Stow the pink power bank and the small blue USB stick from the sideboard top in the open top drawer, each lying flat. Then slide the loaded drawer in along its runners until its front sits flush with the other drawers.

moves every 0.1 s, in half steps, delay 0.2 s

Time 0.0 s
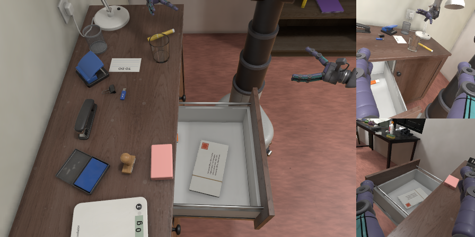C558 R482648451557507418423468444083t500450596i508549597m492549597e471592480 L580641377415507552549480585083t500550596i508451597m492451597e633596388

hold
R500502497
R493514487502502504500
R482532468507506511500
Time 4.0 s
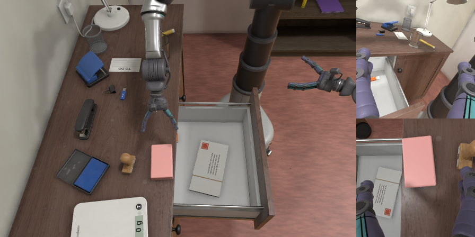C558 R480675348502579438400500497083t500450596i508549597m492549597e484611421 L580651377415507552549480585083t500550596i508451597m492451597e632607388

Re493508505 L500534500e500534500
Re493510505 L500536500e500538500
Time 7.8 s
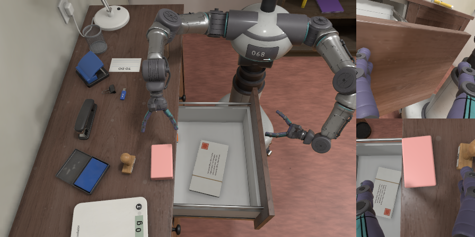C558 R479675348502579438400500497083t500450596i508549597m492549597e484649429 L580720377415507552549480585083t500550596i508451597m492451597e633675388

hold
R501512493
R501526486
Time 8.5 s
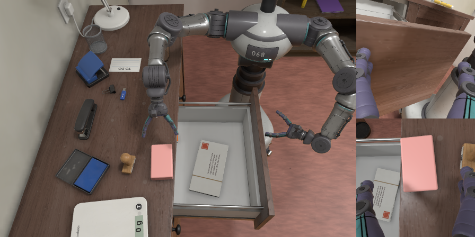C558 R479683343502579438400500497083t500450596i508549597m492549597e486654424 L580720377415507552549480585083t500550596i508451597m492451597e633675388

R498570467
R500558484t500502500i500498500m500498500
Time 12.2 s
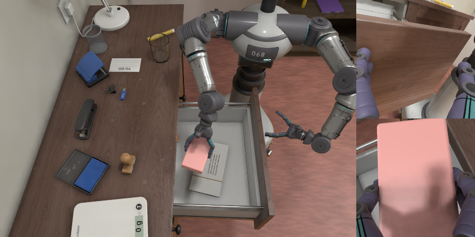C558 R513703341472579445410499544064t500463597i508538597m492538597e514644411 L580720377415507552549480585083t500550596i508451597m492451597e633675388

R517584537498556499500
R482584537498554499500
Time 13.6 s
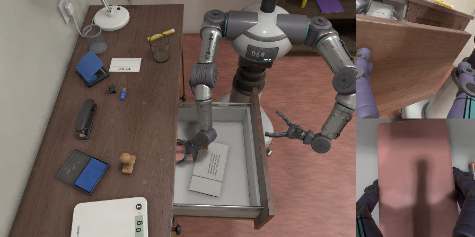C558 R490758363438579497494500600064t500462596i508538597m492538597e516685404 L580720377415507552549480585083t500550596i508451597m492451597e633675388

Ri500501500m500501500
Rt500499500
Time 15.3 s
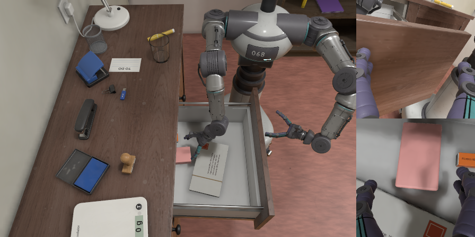C558 R506742364437575481470499595075t500456597i508543597m492542597e528662403 L580720377415507552549480585083t500550596i508451597m492451597e632675388

R546422494502454517500t500507500i500489500m500489500e508438522
R521412494503452518500t500506500i500489500m500489500e487430528
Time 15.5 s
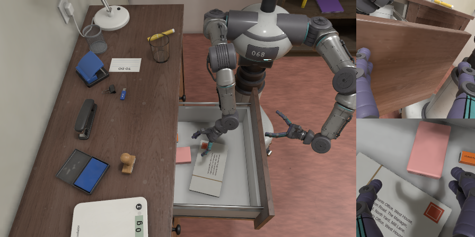C558 R515734364436571471456497590063t500462597i508537597m492536597e532655404 L580720377415507552549480585083t500550596i508451597m492451597e632675388

R490408497503454518500t500506500i500489500m500489500e475426537
R463410498505458517500t500506500i500495500m500495500e469426544
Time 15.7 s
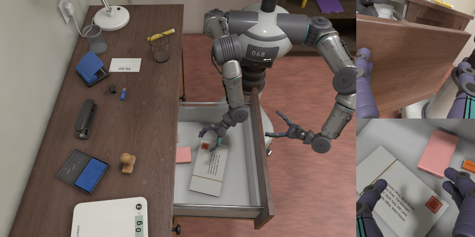C558 R519725363438567460441493580053t500466597i508530597m492530597e531648407 L580720377415507552549480585083t500550596i508451597m492451597e632675388

R443416497506462515500t500507500i500495500m500495500
R430420500507464513500t500508500
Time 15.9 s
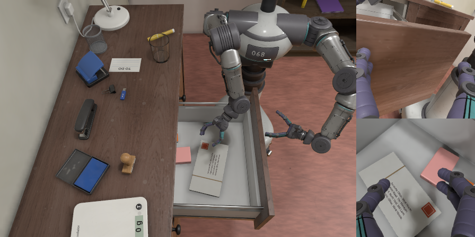C558 R517715362441564451429487569043t500469597i508524597m492524597e528640412 L580720377415507552549480585083t500550596i508451597m492451597e632675388

R423426509508466512500t500500499i500495499m500496499
R419434517511468509500t500512497i500488497m500489497
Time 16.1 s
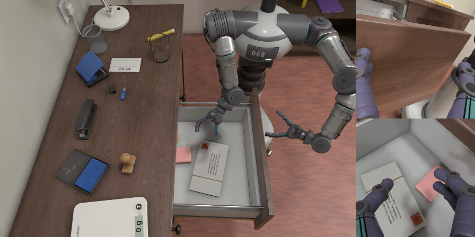C558 R510706362445562444420481558038t500473597i508523597m492522597e522633418 L580720377415507552549480585083t500550596i508451597m492451597e632675388

R416442527513470506500t500503500i500499500m500501500
R411452536515472504500t500509498i500496499m500496499
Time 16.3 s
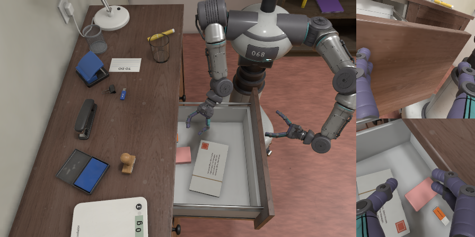C558 R502699363450562439415476546033t500475596i508520597m492520597e515628425 L580720377415507552549480585083t500550596i508451597m492451597e632675388

R409462545517474501500t500498501i500505501m500505501
R410472550518474500500
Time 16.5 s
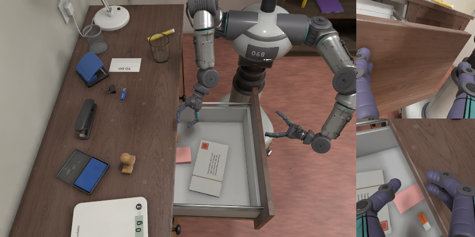C558 R492693366456564437411472535024t500481596i508516596m492517596e510624433 L580720377415507552549480585083t500550596i508451597m492451597e632675388

R410482556518474497500
R411492559517476495500
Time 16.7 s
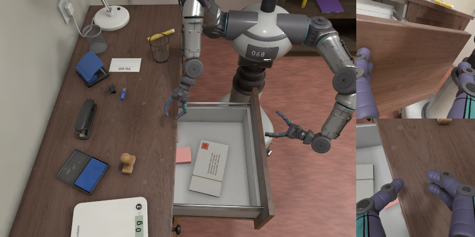C558 R482689371462568438408470524025t500482595i508517596m492518596e508622439 L580720377415507552549480585083t500550596i508451597m492451597e632675388

R411500562516478493500
R413506566518480491500
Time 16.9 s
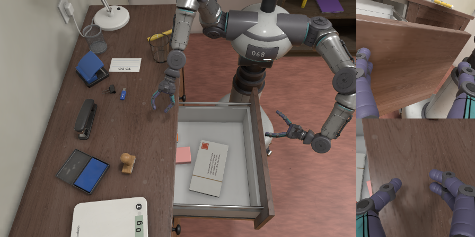C558 R473688378469573439405470513029t500479596i508519597m492520596e508621441 L580720377415507552549480585083t500550596i508451597m492451597e632675388

R416510565518480491500
R416514565516482490500
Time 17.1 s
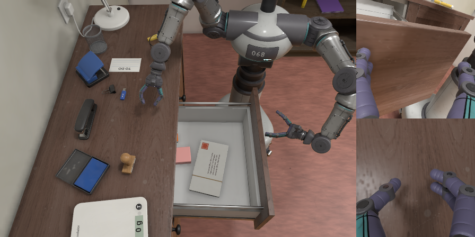C558 R463688384476577441404473503030t500479596i508520597m492520596e504622441 L580720377415507552549480585083t500550596i508451597m492451597e632675388

R417514567516482487500
R421512565516482487500
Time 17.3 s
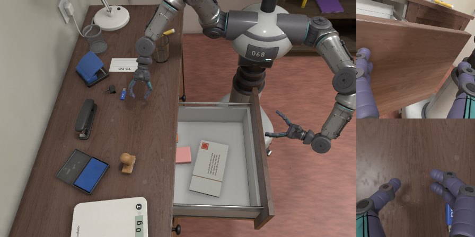C558 R454689392483582445403476495030t500479596i508520597m492520596e498625442 L580720377415507552549480585083t500550596i508451597m492451597e632675388

R441508553513488490500
R465506536509492492500
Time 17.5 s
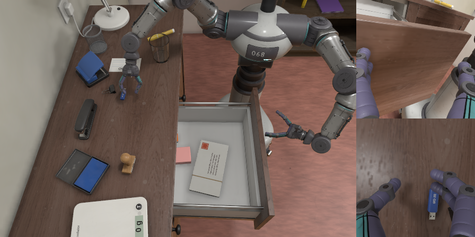C558 R445691399490585449403481487030t500479596i508520597m492520596e492630443 L580720377415507552549480585083t500550596i508451597m492451597e632675388

R485502519
hold
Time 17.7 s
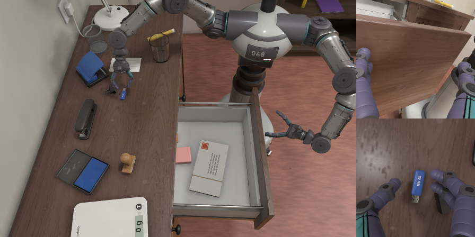C558 R439692404495588453403485482030t500479596i508520597m492520596e488632444 L580720377415507552549480585083t500550596i508451597m492451597e632675388

hold
hold
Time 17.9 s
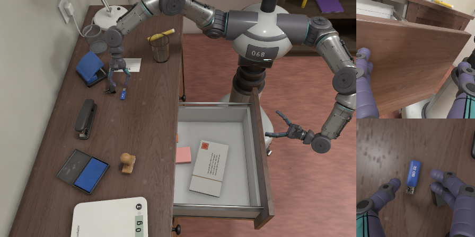C558 R438692406497589454403487481030t500479596i508520597m492520596e488633444 L580720377415507552549480585083t500550596i508451597m492451597e632675388

hold
R501508496
R501518493503502500500
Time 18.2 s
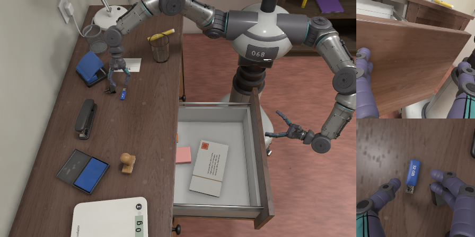C558 R438692406497588453403487481030t500479596i508520597m492520596e488633444 L580720377415507552549480585083t500550596i508451597m492451597e632675388

R500532487
R501544483504504501500
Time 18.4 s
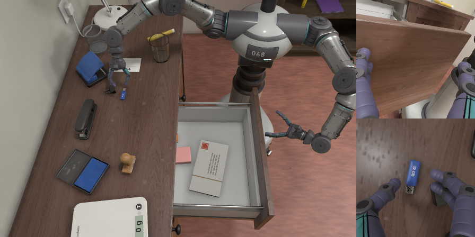C558 R438693405497589454403487481030t500479596i508520597m492520596e487634443 L580720377415507552549480585083t500550596i508451597m492451597e632675388

R500544487
R501536493503502500500t500502500i500499500m500499500
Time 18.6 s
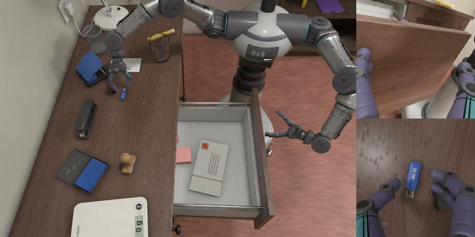C558 R438697404497589455403487482030t500479596i508520597m492520596e486636441 L580720377415507552549480585083t500550596i508451597m492451597e632675388

R500528497t500506500i500495500m500495500
R500520500i500492500m500492500
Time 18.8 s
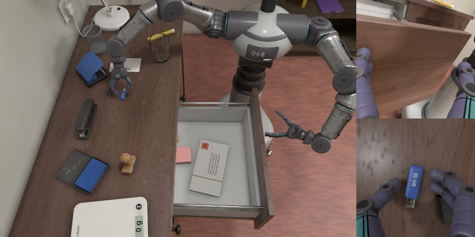C558 R438702402496590456402487483030t500479596i508520597m492520596e485637440 L580720377415507552549480585083t500550596i508451597m492451597e632675388

R500510500t500506500i500495500
R500506500t500505500i500495500
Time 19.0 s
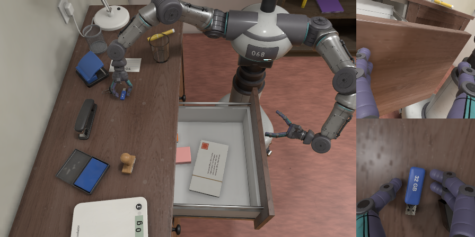C558 R438705402496590457402487483024t500482596i508518597m492518597e484638440 L580720377415507552549480585083t500550596i508451597m492451597e632675388

Rt500505500i500495500m500496500
Rt500502500i500499500m500499500
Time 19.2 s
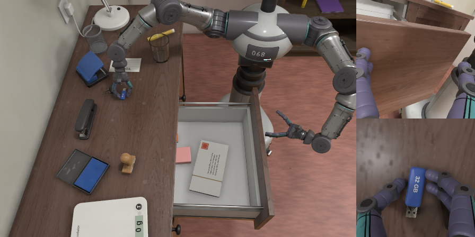C558 R439705402496590457402488483018t500484596i508514597m492513597e484639440 L580720377415507552549480585083t500550596i508451597m492451597e632675388

Rt500505498i500497499m500497499
Rt500507497i500496498m500496498
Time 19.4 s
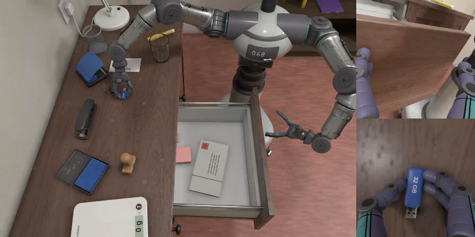C558 R439705402496590457402488483015t500486596i508512597m492512597e484638440 L580720377415507552549480585083t500550596i508451597m492451597e632675388

Rt500508497i500495498m500495498
hold
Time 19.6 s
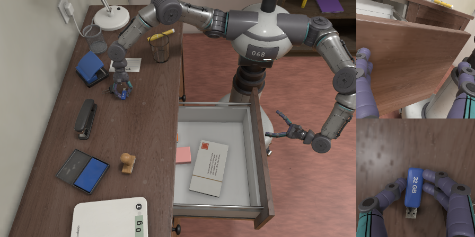C558 R439705402496590457402488483014t500486596i508512596m492511596e484639440 L580720377415507552549480585083t500550596i508451597m492451597e632675388

R499494502i500495499
R502482501
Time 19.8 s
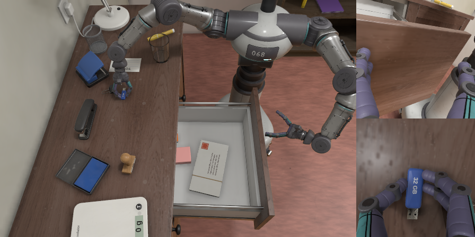C558 R439705402496590457402487483013t500487595i508512596m492511596e484639440 L580720377415507552549480585083t500550596i508451597m492451597e632675388

R505462504m500494498
R508450506t500507498i500495498m500493498
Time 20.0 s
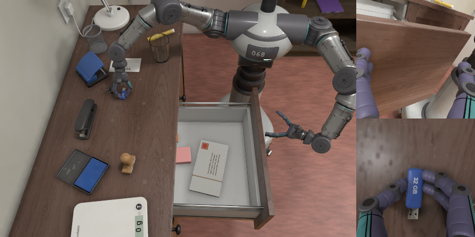C558 R438704402496590457402488483012t500488595i508511596m492511596e485638440 L580720377415507552549480585083t500550596i508451597m492451597e632675388

R506458505i500494498m500492498
R503472503m500492497
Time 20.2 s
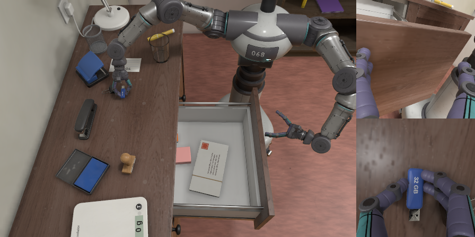C558 R439700403496590457402487483012t500488595i508511596m492511596e487635440 L580720377415507552549480585083t500550596i508451597m492451597e632675388

R502484501t500508497
hold
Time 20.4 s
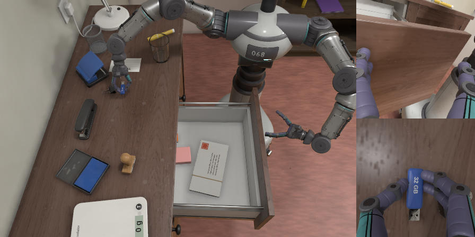C558 R440696403496590457402487483012t500488595i508511596m492511596e488633441 L580720377415507552549480585083t500550596i508451597m492451597e632675388

hold
hold
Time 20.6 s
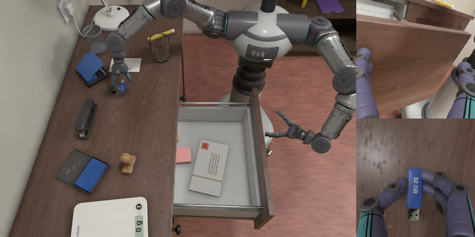C558 R440695403496590457402487483012t500488595i508510596m492511596e489633441 L580720377415507552549480585083t500550596i508451597m492451597e632675388

R508506491500502500500
R520510482500506500500
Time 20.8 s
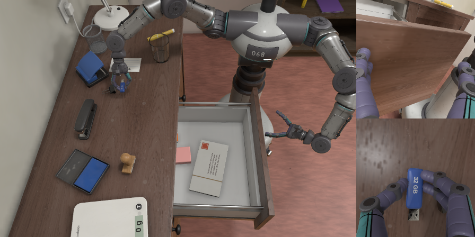C558 R440695403496590457402487483012t500488595i508511596m492511596e489633441 L580720377415507552549480585083t500550596i508451597m492451597e632675388

R543510479500510500500
R567506477500514500500
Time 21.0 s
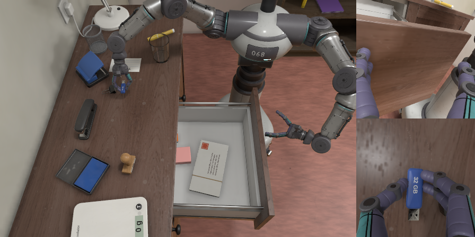C558 R442696401495590457402487485012t500488595i508511596m492511596e490633440 L580720377415507552549480585083t500550596i508451597m492451597e632675388

R587502478500516500500e564462485
R597498479500520500500e575462487
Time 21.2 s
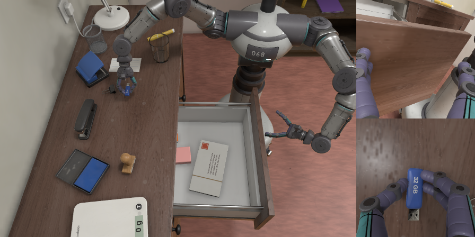C558 R449697399493590457401487490012t500488595i508511596m492511596e495629438 L580720377415507552549480585083t500550596i508451597m492451597e632675388

R602498480500520500500e577466491
R603498481498520499500e580472493
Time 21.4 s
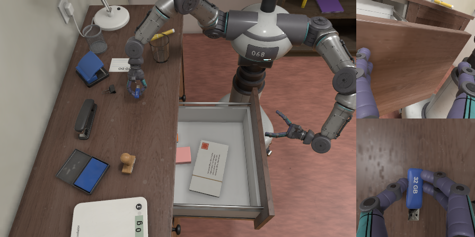C558 R459697396490590458401487497012t500488595i508511596m492511596e503625437 L580720377415507552549480585083t500550596i508451597m492451597e632675388

R603498481498520499500
R603498481500520500500
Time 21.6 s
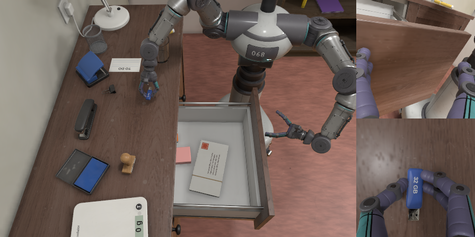C558 R470696394486590458401487505012t500488595i508511596m492511596e511622436 L580720377415507552549480585083t500550596i508451597m492451597e632675388

R602500480500520500500
R600508481500522500500
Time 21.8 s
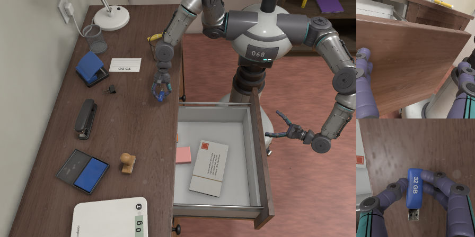C558 R482696392483590459402487512012t500488595i508510596m492511596e521620435 L580720377415507552549480585083t500550596i508451597m492451597e632675388

R597522479500524500500
R590538478501528498500e575524478
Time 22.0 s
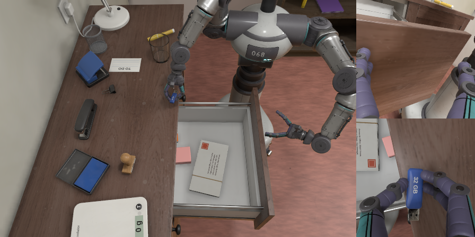C558 R493697390480590461403487521012t500488595i508510596m492511596e532621434 L580720377415507552549480585083t500550596i508451597m492451597e632675388

R572560478501530498500e537528468
R550580479498530499500e508534452
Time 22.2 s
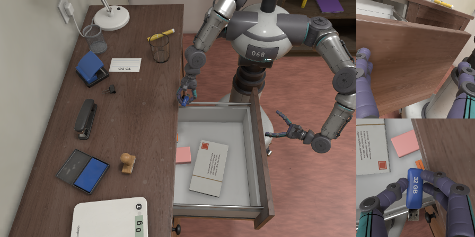C558 R503701388476590464406487530012t500488595i508510596m492511596e541624431 L580720377415507552549480585083t500550596i508451597m492451597e632675388

R525592482498528499500
R504598485500526500500e425546431
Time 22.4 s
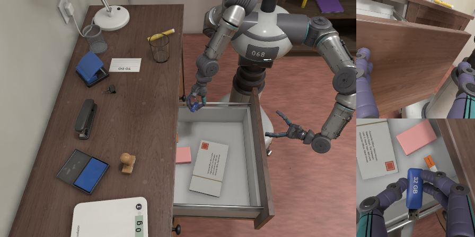C558 R508710385472590466410487541012t500488595i508510596m492511596e542627426 L580720377415507552549480585083t500550596i508451597m492451597e632675388

R488600490500524500500e403558432
R478600492500522500500
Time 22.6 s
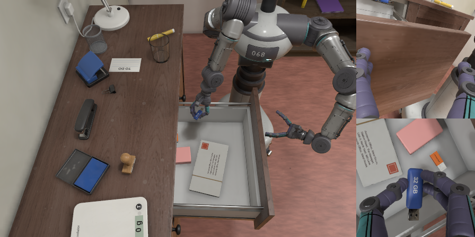C558 R509721384469590470414487550012t500488595i508510596m492511596e535632419 L580720377415507552549480585083t500550596i508451597m492451597e632675388

R474598491500520500500
R474598491499520502500
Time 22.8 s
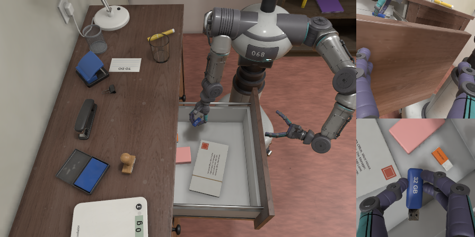C558 R507732383467590472419487557012t500488595i508510596m492511596e525640412 L580720377415507552549480585083t500550596i508451597m492451597e632675388

R475594493499518502500
R477588494500516500500
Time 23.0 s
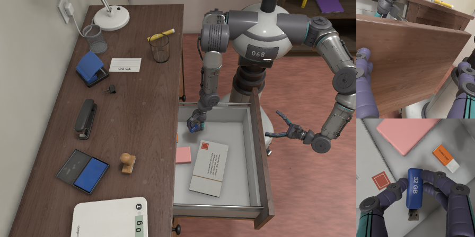C558 R504742382464590475423487563012t500488595i508510596m492511596e520650407 L580720377415507552549480585083t500550596i508451597m492451597e632675388

R483570496500512500500
R491552498500508500500t500506498i500496499m500494498
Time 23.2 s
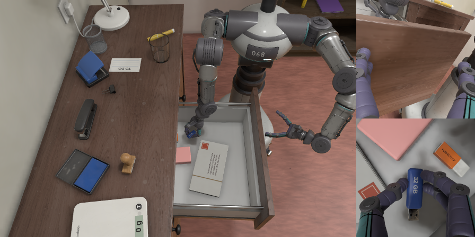C558 R501752381463590477427487568012t500488595i508510596m492511596e518660404 L580720377415507552549480585083t500550596i508451597m492451597e632675388

R496538499t500502499i500499499m500498499
R498526499t500499500i500501500m500501500
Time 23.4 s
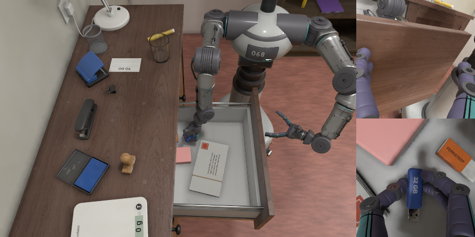C558 R500758381462590478430487570012t500488595i508511596m492511596e517666403 L580720377415507552549480585083t500550596i508451597m492451597e632675388

R500514500
Rt500499500i500501501m500501500
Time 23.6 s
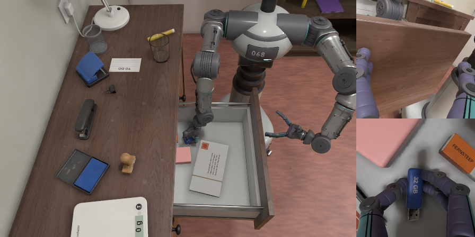C558 R500761381462590478430487570013t500487596i508511595m492511596e517669402 L580720377415507552549480585083t500550596i508451597m492451597e632675388

Ri500502501m500501500
Rt500496500i500504501m500503500
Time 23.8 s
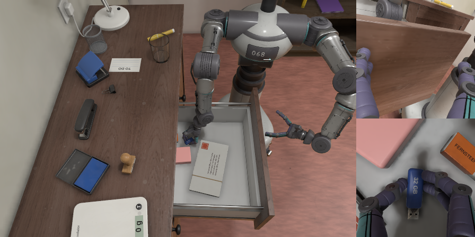C558 R500761381461590478430487570014t500487595i508511595m492512596e517669402 L580720377415507552549480585083t500550596i508451597m492451597e632675388

Rt500493500i500508501m500507500
Rt500491501i500510502m500509500
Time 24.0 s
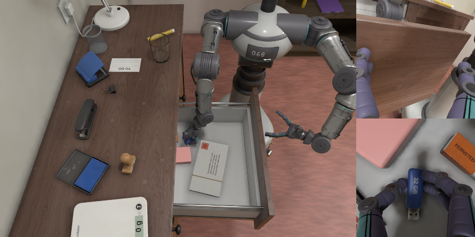C558 R500761381461590478430487570014t500487595i508512595m492513596e517669402 L580720377415507552549480585083t500550596i508451597m492451597e632675388

Rt500490501i500510502m500508500
Rt500489502i500504501m500508501
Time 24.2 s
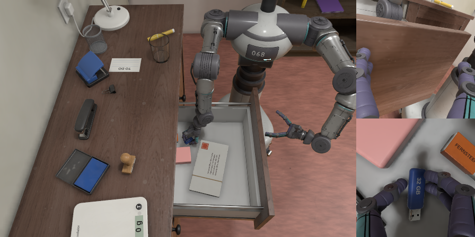C558 R500762381461590478430487570020t500486594i508517596m492516596e517669402 L580720377415507552549480585083t500550596i508451597m492451597e632675388

R502502501t500486502m500504500 Lt500498500i500502500m500502500
R503500500t500481503i500503500m500504501 L499500504497496497500t500494500i500506500m500506500
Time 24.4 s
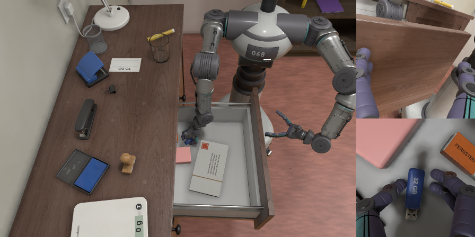C558 R500762381462590478430487570025t500485594i508522597m492521596e517669403 L580720377415507552549480585083t500550596i508451597m492451597e632675388

R503496500t500480502m500502500 L498500509495490496500t500491500i500509500m500509500
R502486501t500481501 L498500509494488495500t500490500i500510500m500510500
